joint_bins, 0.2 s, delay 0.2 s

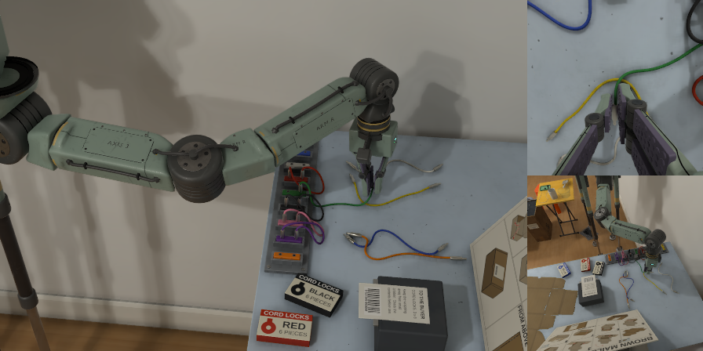R joints 28 85 -69 57 71 -101 -38, 910 -22 41, 9 -3 -100, -89 45 -9, 7. Torso joints 604. Base. Camera 573 -1135 1015, 8 76 -64, 100 -10 0

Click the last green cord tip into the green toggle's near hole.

158 125 120 188 113 148 93 12 128 128 128 128
